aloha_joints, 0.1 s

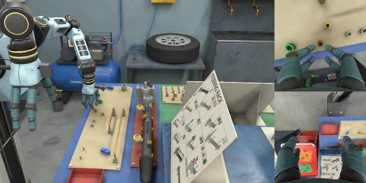R joints 29 120 -4 123 -52 97 116, 308 -361 411, 0 0 -100, 0 100 0, 112, tips 19 -66 131, 19 66 131, -19 66 131, -19 -66 131. L joints 59 79 -101 134 -126 66 -39, 280 268 42, 1 1 -100, -23 -97 -1, 24, tips 18 20 131, 19 -20 131, -19 -21 131, -19 20 131. Torso joints 865. Base. Camera 594 -893 757, -5 88 -47, 100 6 0
[1.031, 1.380, -1.761, 2.346, -2.198, 1.160, -0.686, 0.22, 0.018, 0.020, 0.131, 0.019, -0.020, 0.131, -0.019, -0.021, 0.131, -0.019, 0.020, 0.131, 0.510, 2.102, -0.076, 2.148, -0.915, 1.690, 2.028, 1.00, 0.019, -0.066, 0.131, 0.019, 0.066, 0.131, -0.019, 0.066, 0.131, -0.019, -0.066, 0.131, 0.865, 0.000, 0.000, 0.000]

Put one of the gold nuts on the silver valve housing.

[1.027, 1.372, -1.765, 2.333, -2.197, 1.152, -0.680, 0.22, 0.018, 0.021, 0.131, 0.019, -0.020, 0.131, -0.019, -0.021, 0.131, -0.019, 0.020, 0.131, 0.511, 2.102, -0.076, 2.148, -0.914, 1.690, 2.028, 1.00, 0.019, -0.066, 0.131, 0.019, 0.066, 0.131, -0.019, 0.066, 0.131, -0.019, -0.066, 0.131, 0.865, 0.000, 0.000, 0.000]
